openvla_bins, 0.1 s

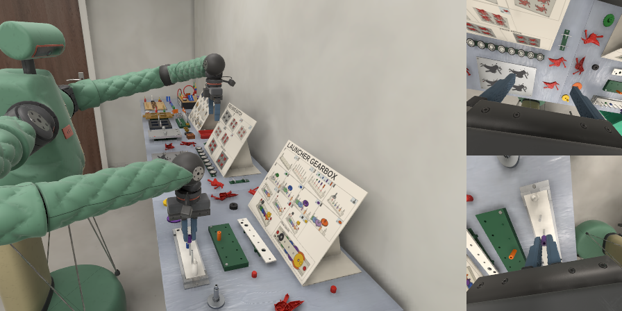R -125 228 845, -3 93 36, -95 9 -30, 11. L -84 -177 1289, -3 93 37, 28 36 -89, 110. Base. Camera 613, 3 -93 -37

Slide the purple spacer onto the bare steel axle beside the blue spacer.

128 128 128 128 128 128 1 128 128 128 128 128 128 255 128 128 128
